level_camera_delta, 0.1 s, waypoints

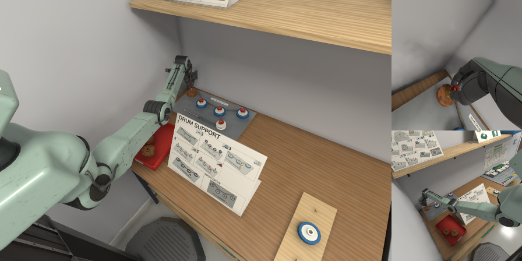R -116 752 1041, 0 100 0, 24 0 97, 15, tips 20 39 149, 31 72 150, 8 75 150, -14 52 68. Base. Camera 855, -8 76 65, 99 10 0

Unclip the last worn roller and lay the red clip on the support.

R483489490500501501486t500506498i499496499m500495498r500499502 B499500500
